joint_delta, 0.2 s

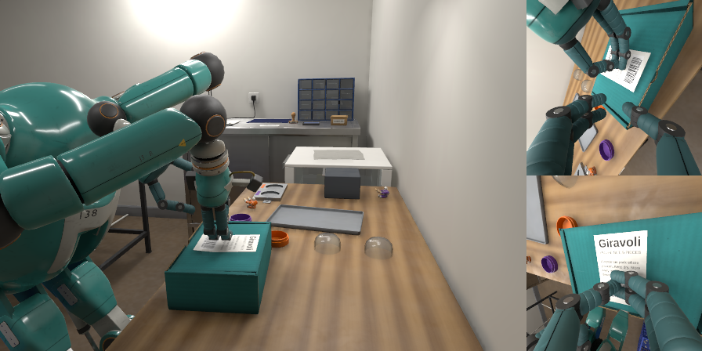R joints 86 59 -40 97 97 -93 137, 522 -134 94, -5 37 -93, 14 -92 -37, 0, tips 0 0 139, 12 3 144, -12 3 144. L joints 136 21 -89 112 -113 98 -33, 448 -90 135, 72 9 -69, -61 -41 -68, 21, tips 0 20 145, 12 -19 146, -12 -19 146. Torso joints 395. Base. Camera 773 -741 363, -26 93 -24, 96 26 -2

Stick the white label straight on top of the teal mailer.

R472521509552506512522502t500488505i500504504m500504503 L483559529549519496564500t500500500i500500500m500500500 T501 B500500500
